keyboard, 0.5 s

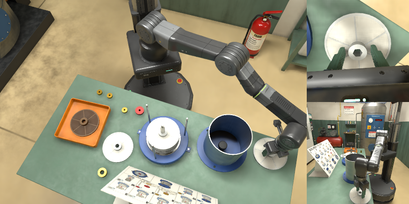R 468 1149 310, 0 100 0, 98 0 20, 56. Base. Camera 1170, -5 89 45, 100 6 0

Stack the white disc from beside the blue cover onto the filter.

> x33
